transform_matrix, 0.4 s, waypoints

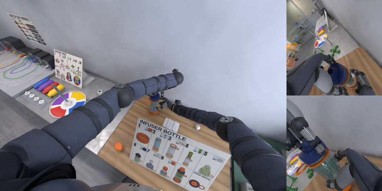R 625 23 93, -15 91 -39, 99 16 0, 62, tips 15 7 124, 24 85 125, 6 84 126, -10 43 56, -22 42 51. L 622 31 193, 0 0 -100, -17 -99 0, 78, tips 15 0 124, 24 -93 126, 6 -93 126, -10 -40 66, -21 -39 59. Base. Camera 127 15 752, 65 13 -75, 20 -98 0
right matrix: -0.064 0.987 -0.150 0.625 0.380 0.164 0.910 0.023 0.923 0.001 -0.386 0.093; gripper: 0.062; thumb: 0.015 0.007 0.124; index: 0.024 0.085 0.125; middle: 0.006 0.084 0.126; ring: -0.010 0.043 0.056; little: -0.022 0.042 0.051
left matrix: 0.985 -0.172 0.003 0.622 -0.172 -0.985 0.000 0.031 0.003 0.000 -1.000 0.193; gripper: 0.078; thumb: 0.015 0.000 0.124; index: 0.024 -0.093 0.126; middle: 0.006 -0.093 0.126; ring: -0.010 -0.040 0.066; little: -0.021 -0.039 0.059
base: 0.000 0.000 0.000

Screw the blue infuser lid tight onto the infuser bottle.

right matrix: -0.063 0.987 -0.150 0.625 0.382 0.163 0.909 0.023 0.922 0.000 -0.388 0.093; gripper: 0.047; thumb: 0.018 0.051 0.114; index: 0.021 0.061 0.122; middle: 0.006 0.064 0.121; ring: -0.011 0.043 0.055; little: -0.021 0.041 0.051
left matrix: 0.983 -0.186 0.000 0.622 -0.186 -0.983 0.008 0.031 -0.002 -0.008 -1.000 0.193; gripper: 0.068; thumb: 0.015 -0.006 0.124; index: 0.024 -0.089 0.126; middle: 0.006 -0.088 0.126; little: -0.022 -0.040 0.059
